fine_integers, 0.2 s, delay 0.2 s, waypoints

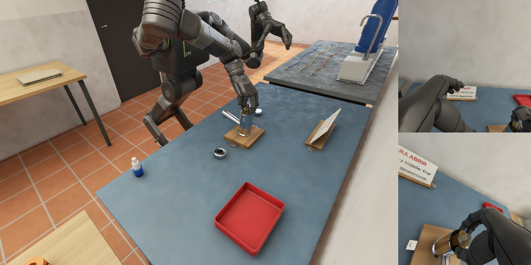R 454 -129 140, 0 0 -100, 92 -39 0, 26, tips 14 27 124, 24 68 125, 6 68 125, -10 43 56, -22 42 51. L 422 126 322, 21 -71 -67, -98 -18 -11, 96, tips 15 12 123, 21 -106 124, 4 -106 125, -13 -107 122, -28 -104 102. Base. Camera 762 -755 546, -54 59 -60, 77 64 -7
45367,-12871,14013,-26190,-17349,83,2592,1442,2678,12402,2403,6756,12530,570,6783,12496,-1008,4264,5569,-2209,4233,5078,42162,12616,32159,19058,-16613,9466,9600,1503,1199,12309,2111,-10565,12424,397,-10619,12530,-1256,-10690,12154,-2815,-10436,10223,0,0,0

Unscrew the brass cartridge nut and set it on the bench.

45305,-12823,13964,-21382,-22976,-50,1115,1743,5181,11501,2191,5206,12030,558,5414,11975,-1018,4287,5541,-2161,4191,5111,42146,12665,32160,19055,-16605,9502,9600,1502,1195,12310,2112,-10562,12425,397,-10616,12531,-1257,-10690,12154,-2816,-10435,10224,42,72,2
